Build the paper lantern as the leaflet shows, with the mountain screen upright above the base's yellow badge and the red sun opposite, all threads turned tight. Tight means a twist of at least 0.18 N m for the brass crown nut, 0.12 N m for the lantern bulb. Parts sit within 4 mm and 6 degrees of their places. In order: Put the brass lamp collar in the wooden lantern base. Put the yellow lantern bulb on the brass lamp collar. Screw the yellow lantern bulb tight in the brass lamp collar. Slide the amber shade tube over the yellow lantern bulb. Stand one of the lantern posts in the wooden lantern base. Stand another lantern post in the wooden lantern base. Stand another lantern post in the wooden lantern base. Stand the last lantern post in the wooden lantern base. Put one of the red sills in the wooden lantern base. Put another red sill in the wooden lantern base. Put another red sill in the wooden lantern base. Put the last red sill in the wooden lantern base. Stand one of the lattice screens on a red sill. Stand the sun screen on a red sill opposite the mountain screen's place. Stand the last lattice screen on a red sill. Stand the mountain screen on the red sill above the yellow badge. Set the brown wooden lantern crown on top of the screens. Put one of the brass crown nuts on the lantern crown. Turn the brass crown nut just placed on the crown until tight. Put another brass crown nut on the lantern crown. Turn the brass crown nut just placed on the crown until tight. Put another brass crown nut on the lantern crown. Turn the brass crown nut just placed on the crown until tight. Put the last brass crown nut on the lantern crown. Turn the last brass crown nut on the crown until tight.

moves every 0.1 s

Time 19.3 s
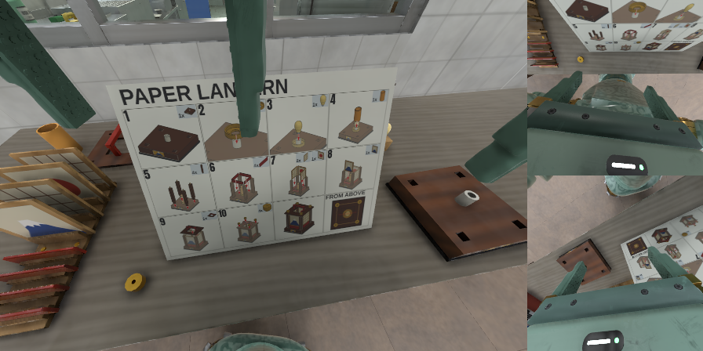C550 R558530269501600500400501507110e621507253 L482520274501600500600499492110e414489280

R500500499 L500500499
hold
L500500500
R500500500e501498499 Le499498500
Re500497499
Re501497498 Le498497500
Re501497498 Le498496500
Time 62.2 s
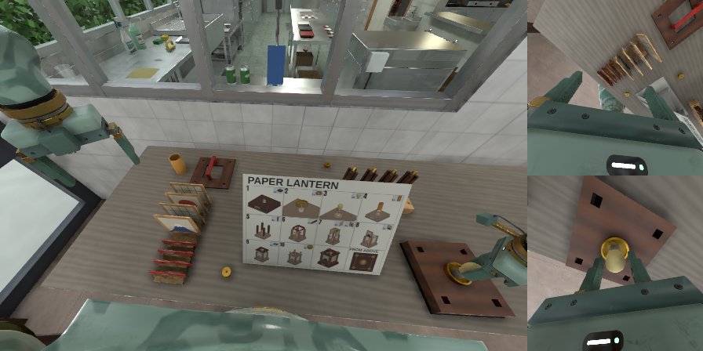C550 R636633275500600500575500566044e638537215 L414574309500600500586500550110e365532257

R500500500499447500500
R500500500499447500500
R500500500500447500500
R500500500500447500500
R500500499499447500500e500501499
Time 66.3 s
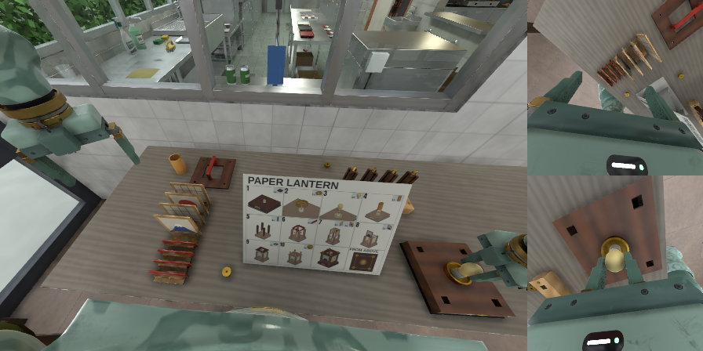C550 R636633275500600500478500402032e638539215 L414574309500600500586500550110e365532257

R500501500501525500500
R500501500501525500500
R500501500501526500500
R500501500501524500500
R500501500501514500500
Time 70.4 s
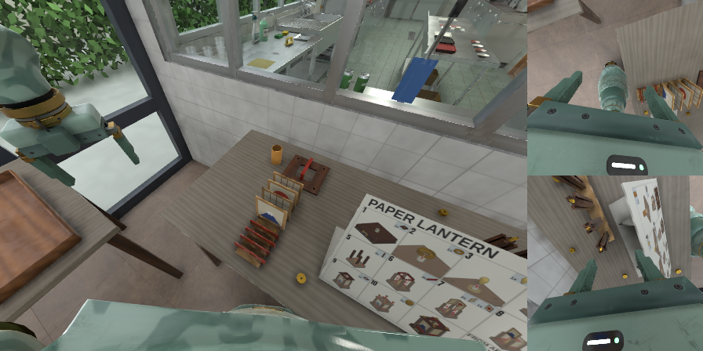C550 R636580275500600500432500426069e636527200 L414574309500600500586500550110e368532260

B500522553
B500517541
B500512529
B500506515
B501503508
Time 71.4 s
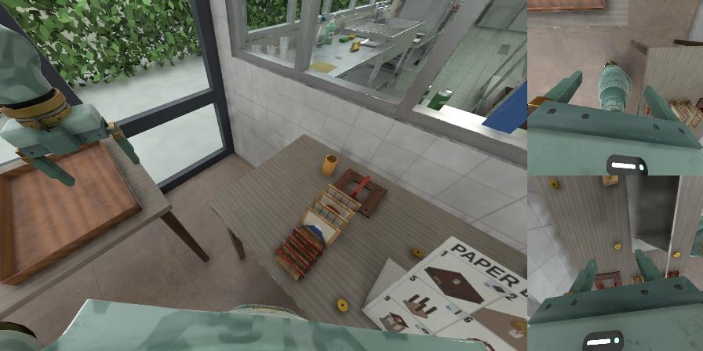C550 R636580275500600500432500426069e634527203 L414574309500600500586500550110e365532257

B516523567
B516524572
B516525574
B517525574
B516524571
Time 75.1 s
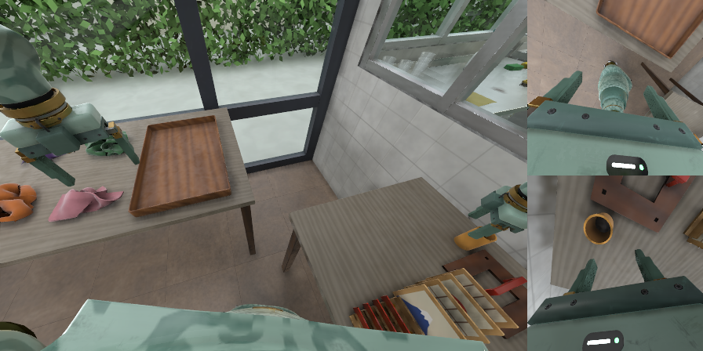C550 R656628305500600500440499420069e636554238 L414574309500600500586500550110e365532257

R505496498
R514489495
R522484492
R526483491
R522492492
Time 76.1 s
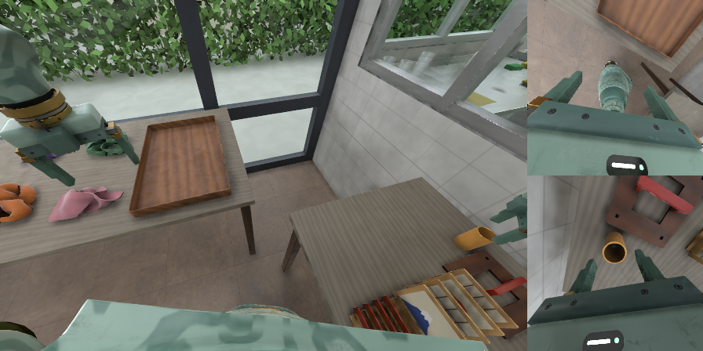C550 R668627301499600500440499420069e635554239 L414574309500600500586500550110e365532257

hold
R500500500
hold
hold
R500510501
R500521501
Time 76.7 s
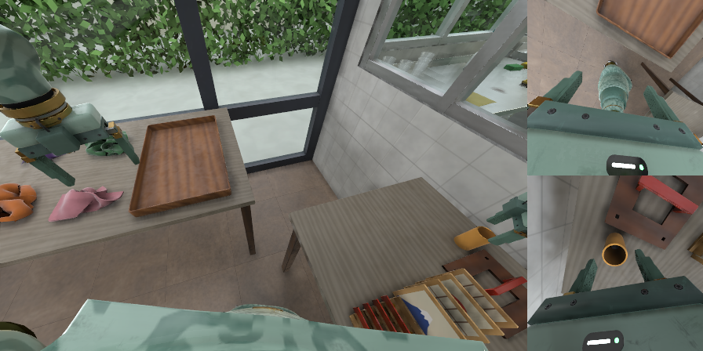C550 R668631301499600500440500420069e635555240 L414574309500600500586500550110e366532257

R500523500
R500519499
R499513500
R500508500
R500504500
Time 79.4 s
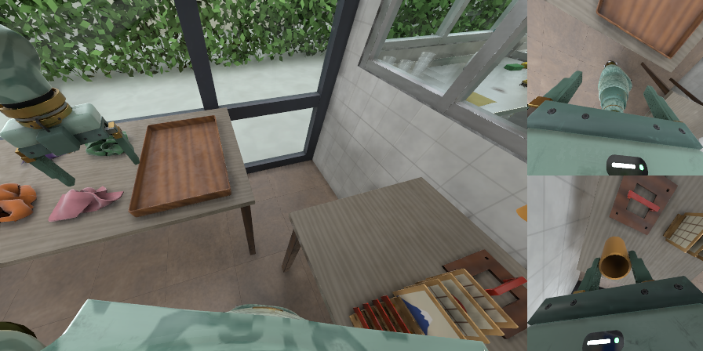C550 R668590301500600500440500420048e637543237 L414574309500600500586500550110e365532257

R499464500
R500473500
R500486500
R500496500
hold
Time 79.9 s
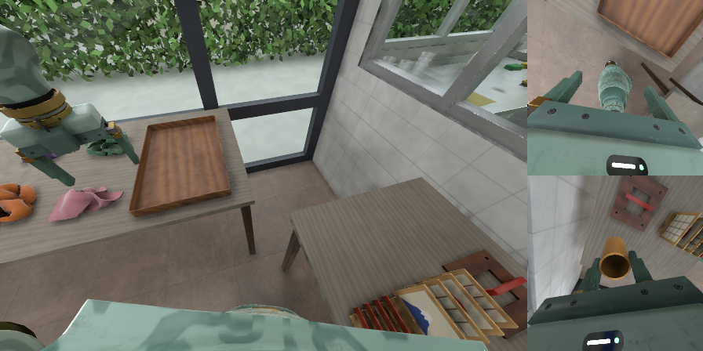C550 R668576301500600500441500420048e637540239 L414574309500600500586500550110e365532257

hold
hold
B499499495
B498497486
R500500499500500501500 B496495477
R501500499 B494493468
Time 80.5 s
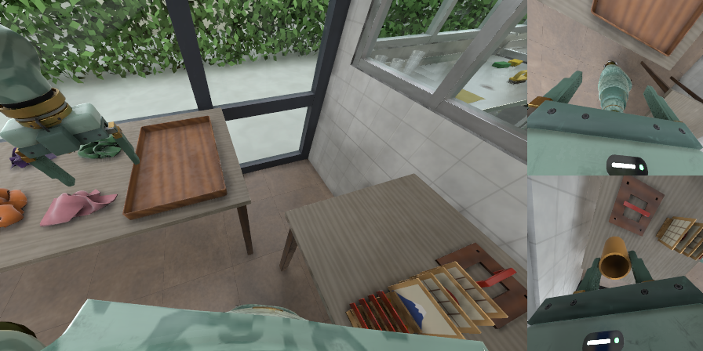C550 R668576301500600499441499420048e637540239 L414574309500600500586500550110e366532257

B492492459
B491490450
B489489442
B488488437
B487487431
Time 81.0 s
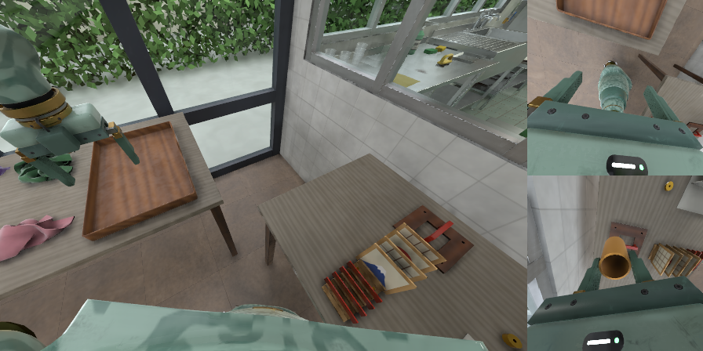C550 R668576301499600499441499420048e637540239 L414574309500600500586500550110e365532257

B486486427
B485485423
B485484421
B485484420
B485485421
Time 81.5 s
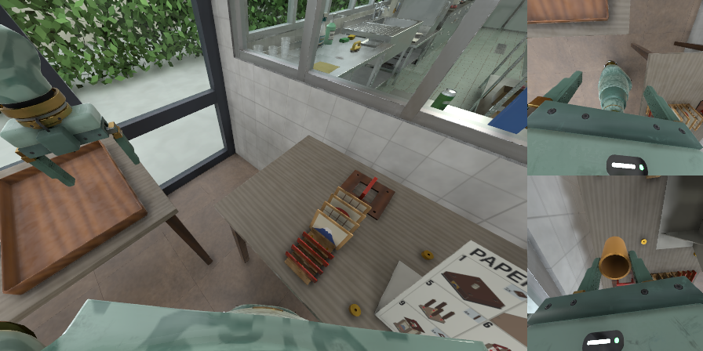C550 R668576301499600500441499420048e636540239 L414574309500600500586500550110e365532257

B485485421
B486485425
B486486428
B487487433
B489488439
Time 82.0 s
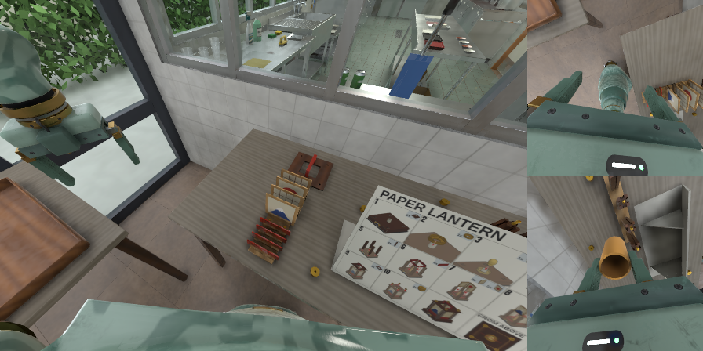C550 R668576301499600500441499420048e636540239 L414574309500600500586500550110e365532257

B490489446
B491491453
B493493461
B495494471
B497496481
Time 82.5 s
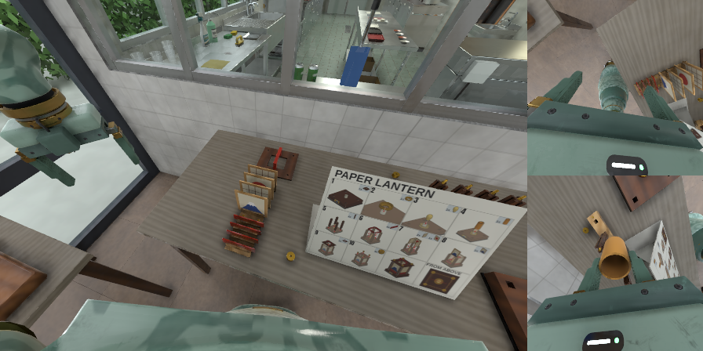C550 R668576301499600500441499420048e636540240 L414574309500600500586500550110e365532257

B498498491
hold
hold
hold
hold
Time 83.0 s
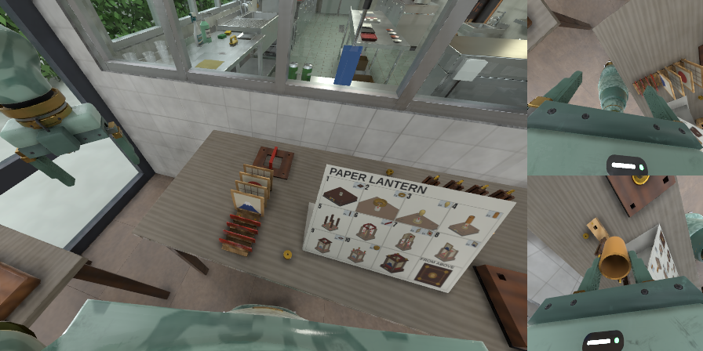C550 R668576301499600500441499420048e637540239 L414574309500600500586500550110e365532257

hold
hold
R500500497
R503505487
R507511475
R509516463
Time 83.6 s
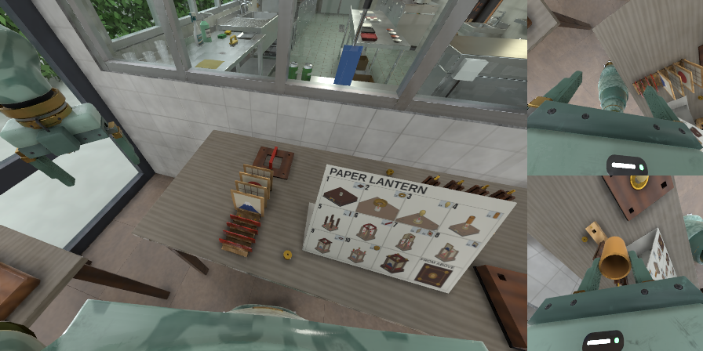C550 R669578298499600499441499420048e638540233 L414574309500600500586500550110e366532257

R510520456500499500500
R510522453500498500500
R511523452500498500500
R511523451500498500500
R510523451500498500500e493493464
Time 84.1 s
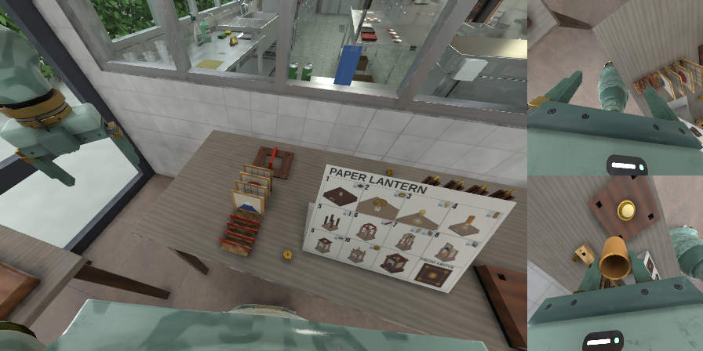C550 R675592271500600499443499418048e637535210 L414574309500600500586500550110e365532257

R509524456e494498472
R508525463500499500500e494499478
R505526476500499500500e497503488
R502523489e499504496
R501516496
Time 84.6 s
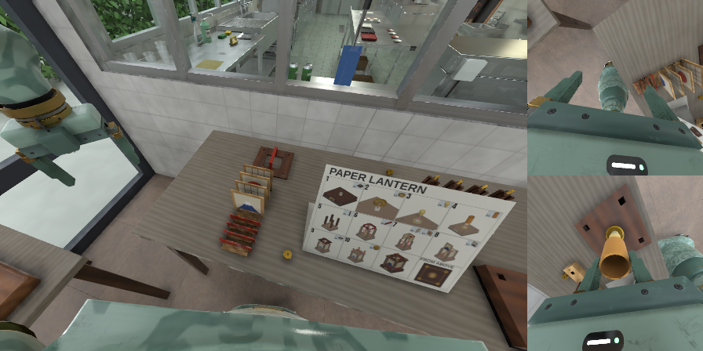C550 R679604255499600500445499417048e634535200 L414574309500600500586500550110e365532257

R501510499
R500505500
R500502500
R500500500
hold
hold
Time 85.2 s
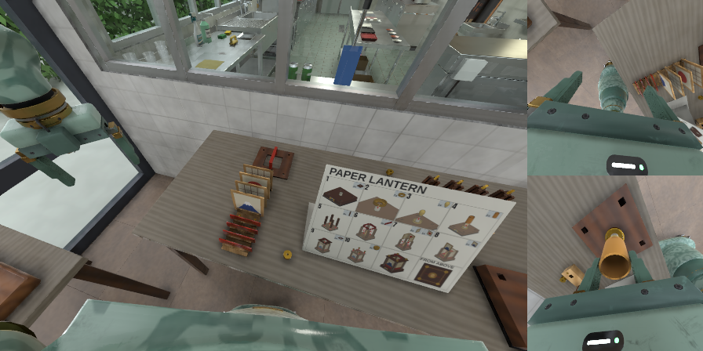C550 R679609254499600500444499417048e635535201 L414574309500600500586500550110e365532257

R500510500
R500522500
R500529500
R501531500
R500526500
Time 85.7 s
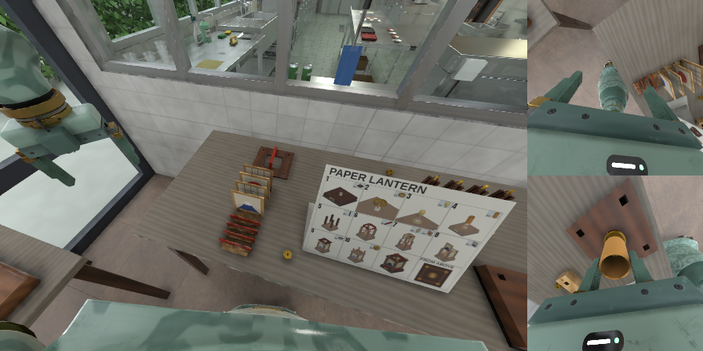C550 R679621255499600500444499417048e636538204 L414574309500600500586500550110e365532257

R500519499
R499512499
R500508499
R500506499
R500505500
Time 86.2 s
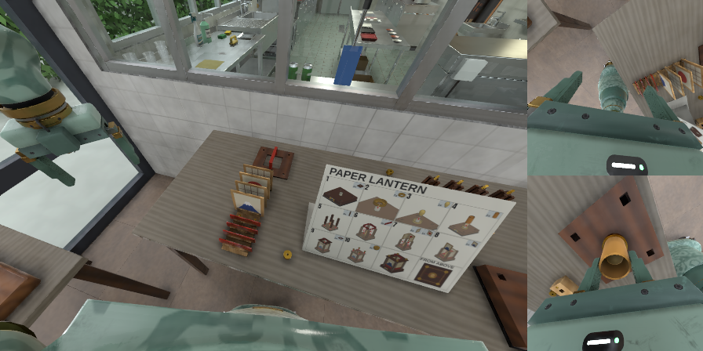C550 R679628254499600500444499417048e636539207 L414574309500600500586500550110e365532257

R499503500
R499501500
hold
hold
R500500500500499500520
hold
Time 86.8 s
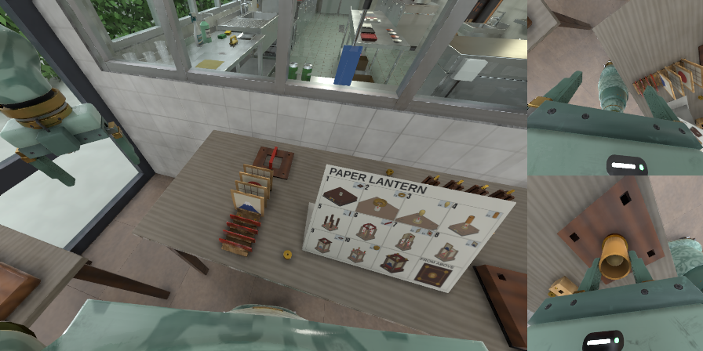C550 R679629254499600500444499417048e637540207 L414574309500600500586500550110e365532257

R500500500500500500500
hold
R500494500
R500482500
R499473503
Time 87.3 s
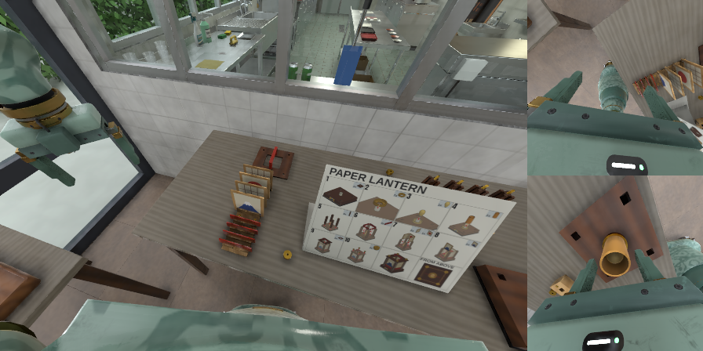C550 R679625255499600500445499417068e636539206 L414574309500600500586500550110e365532257

R498469509500499500500e499499494
R497471522500497500500
R495475536500495500500
R493479546500494500500
R492480548500493500500
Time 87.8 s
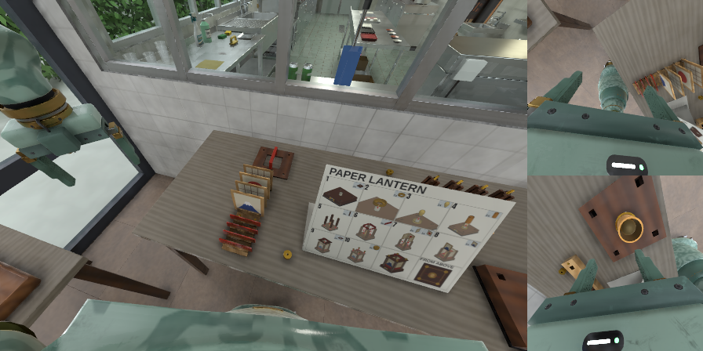C550 R677611269500600500451500413068e637539211 L414574309500600500586500550110e365532257

R492480548500493500500
R492481548500494500500
R492481549500493500500
R492480549500493500500
R492480549500493500500
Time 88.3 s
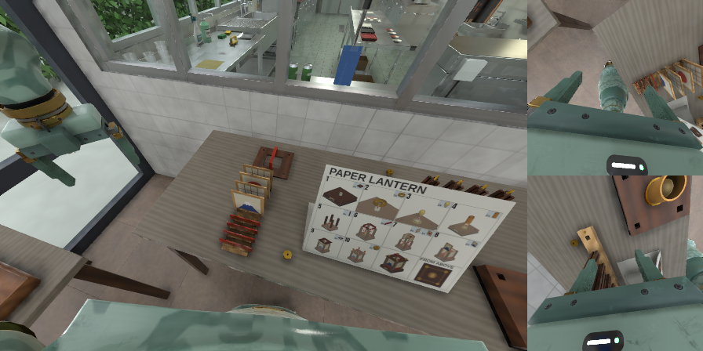C550 R672600296499600500463499407068e638542233 L414574309500600500586500550110e365532257

R492480549500493500500
R493484544500494500500
R494491536500495499500
R496502525500497499500
R499512512
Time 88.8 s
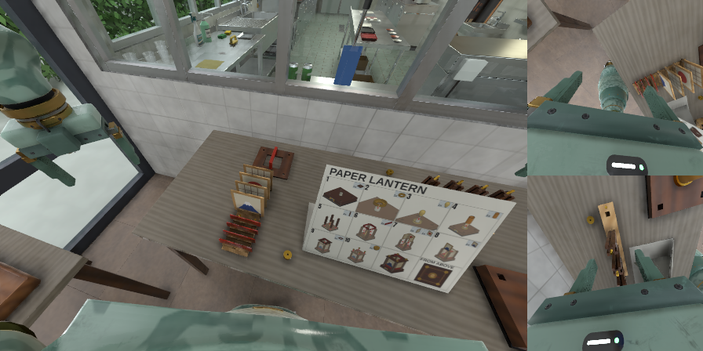C550 R669594317499600499472499404068e631542256 L414574309500600500586500550110e366532257

R500515504501499500500
R500511501
R500507500
R500503500
R500501500
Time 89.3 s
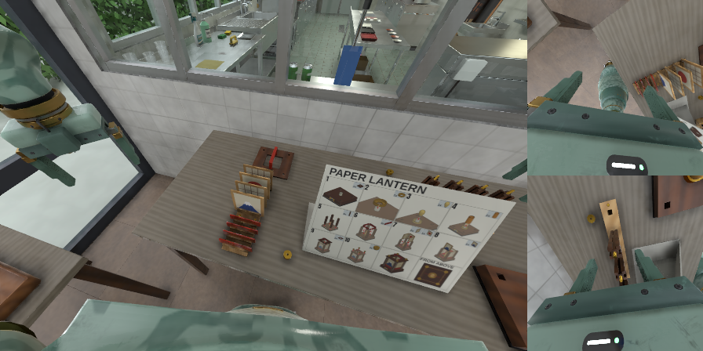C550 R669599319499600500473500404068e630544257 L414574309500600500586500550110e365532257

hold
R500500499
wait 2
R500502499500500500474
R501506499
R501511499
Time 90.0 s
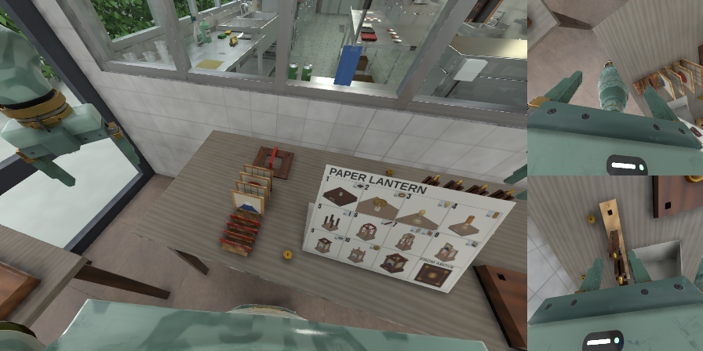C550 R669600318499600500473500404045e630545257 L414574309500600500586500550110e365532257

R501515499
R501522499
R500527500
R500523499
R500516499
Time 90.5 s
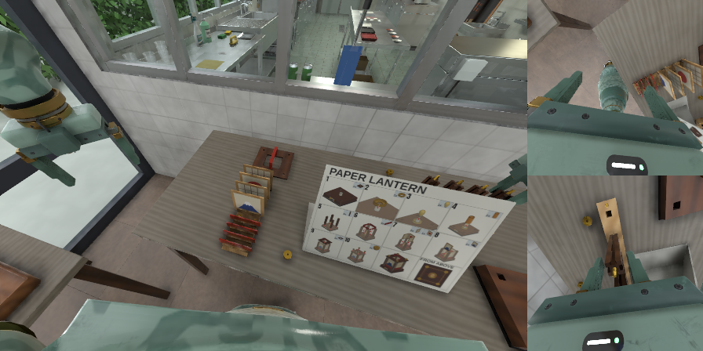C550 R669613318499600500473500404042e629550258 L414574309500600500586500550110e365532257

R500510499
R499506500
R499503500
R500501500
hold
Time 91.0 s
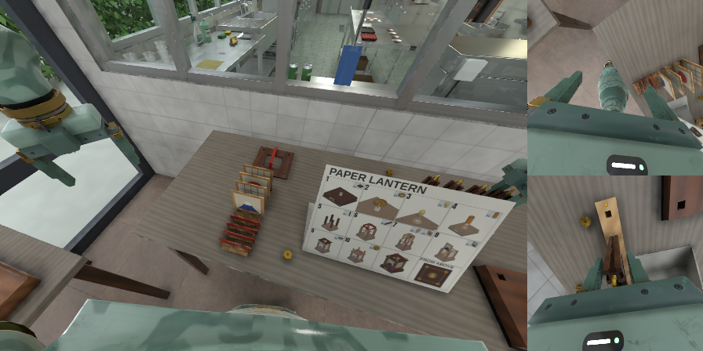C550 R669616318499600500473500404042e629552259 L414574309500600500586500550110e365532257

hold
R500500500500500499460
R500500500500500499460
R500499499500500500473
hold
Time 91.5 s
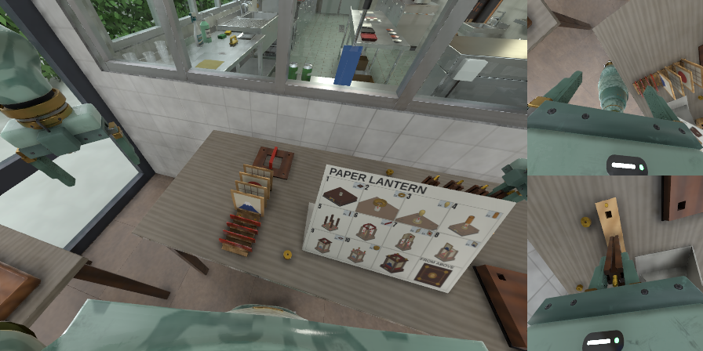C550 R669616318500600500473500404024e629552259 L414574309500600500586500550110e365532257

R500498500
R500488500
R500477499
R500468497
R502464493
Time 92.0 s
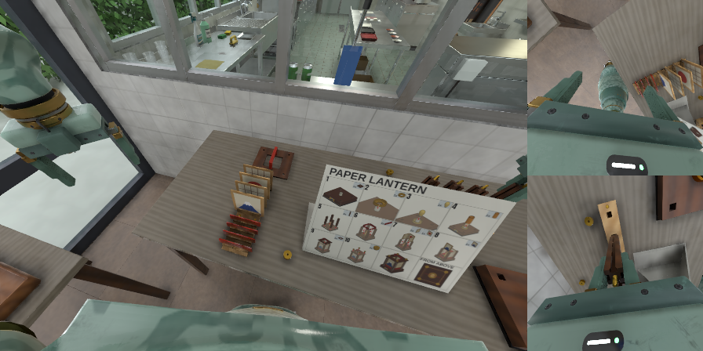C550 R669605317500600500473500404024e630548257 L414574309500600500586500550110e365532257

R504468482
R507475469
R511480459
R512482454500499501500
R512483452
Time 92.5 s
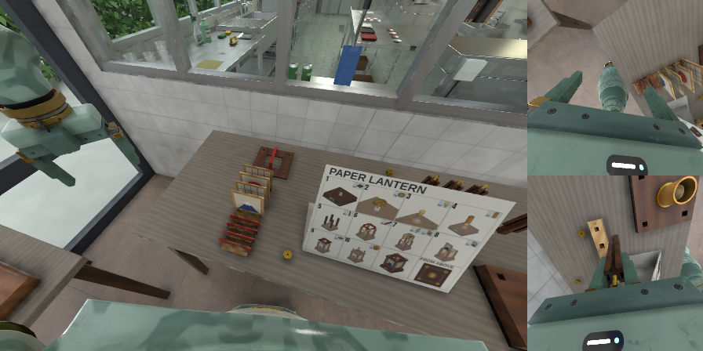C550 R674593298500600500474500404024e637542239 L414574309500600500586500550110e365532257

R511483452
R511482453
R512482452
R512483452499499501500
R512483452e497499468
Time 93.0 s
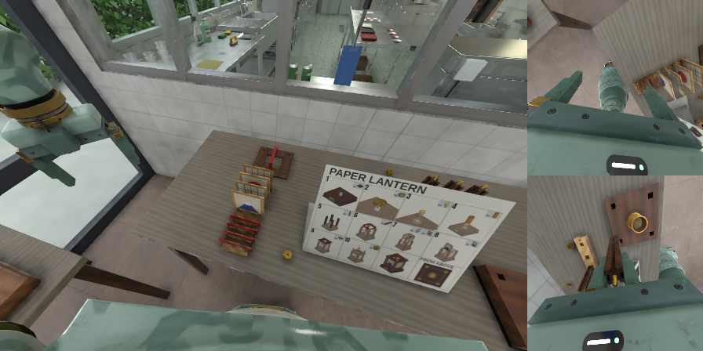C550 R681584272499600500475500403024e638538217 L414574309500600500586500550110e365532257

R512486452e495500469
R512491451e495499471
R512499452500499500500
R511508455
R510521460
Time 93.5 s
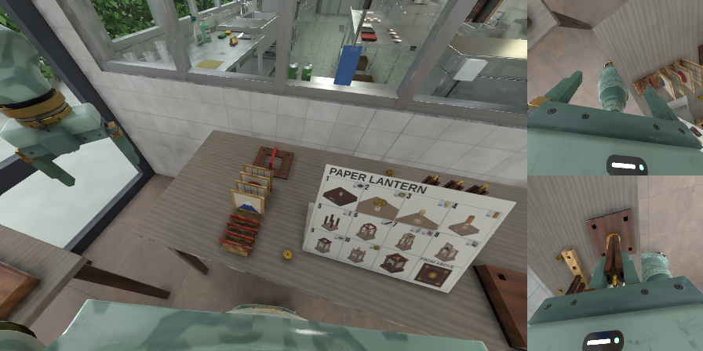C550 R688583247499600500476500403024e635538201 L414574309500600500586500550110e365532257

R508532465
R507538472e494514485
R505539479e497516491
R503532488e499513496
R501523495
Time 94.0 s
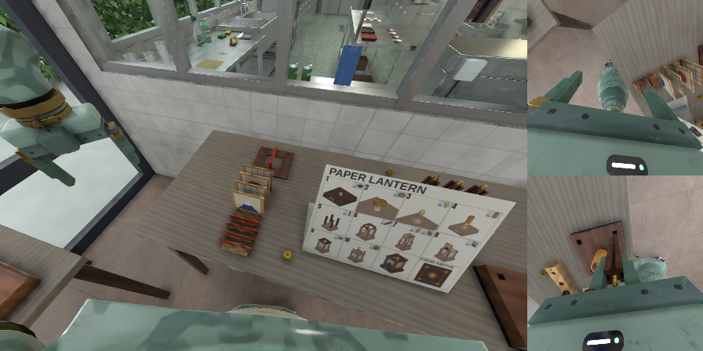C550 R691602235499600500476500403024e632544194 L414574309500600500586500550110e365532257

R500514498
R499507500
R500503500
R500502500
hold
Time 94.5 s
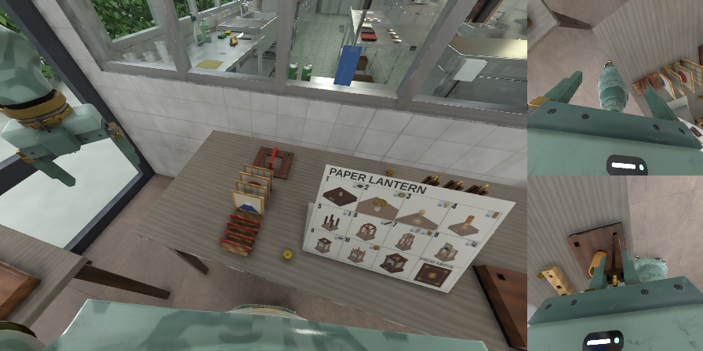C550 R691607235499600500476500403024e632546194 L414574309500600500586500550110e365532257

R500499500500499500500
hold
hold
hold
R501501500
R503502500
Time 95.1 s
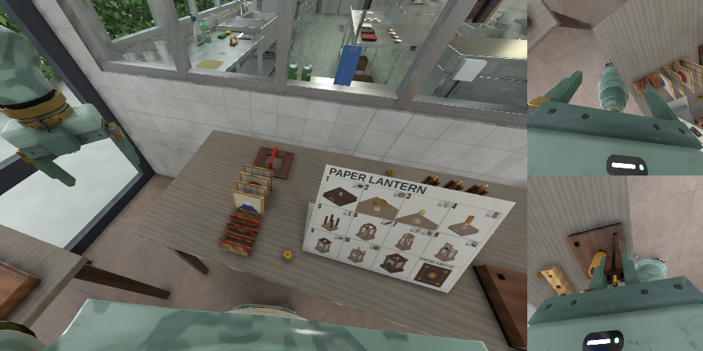C550 R691607235499600500476500403024e632546194 L414574309500600500586500550110e365532257

R502504500
R500505499
R500504499
R500504500
R500504500
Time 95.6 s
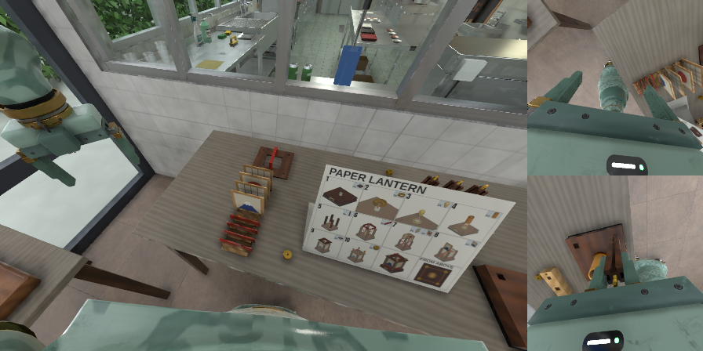C550 R692610235499600500476500403024e633547195 L414574309500600500586500550110e365532257

R500505500
R500505499
R500504499
R499504500
R499504500
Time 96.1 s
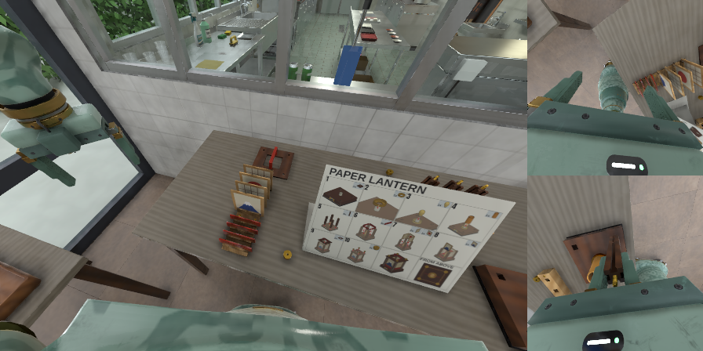C550 R692613235499600500476500403024e632547195 L414574309500600500586500550110e365532257

R500504500
R500505500
R500505500
R500504499
R500504499
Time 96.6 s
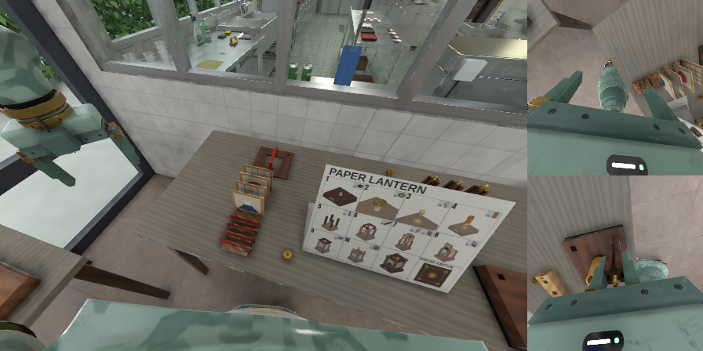C550 R692615235499600500476500403024e633548196 L414574309500600500586500550110e365532257

R500504500
R500502500
hold
hold
R499500499500500500518
hold
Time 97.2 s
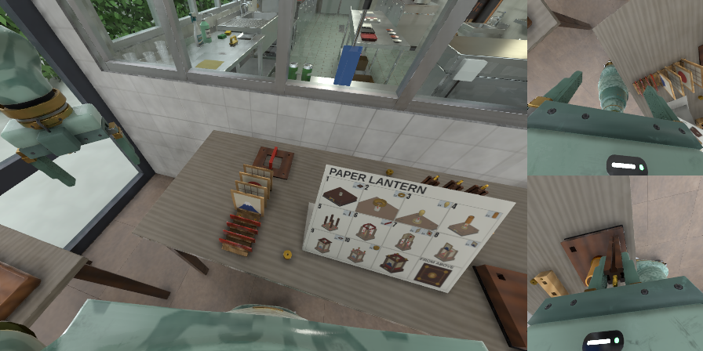C550 R692616235499600500476500403038e633549196 L414574309500600500586500550110e365532257

R500500500
hold
R500493500
R500482500e500498498
R499470500
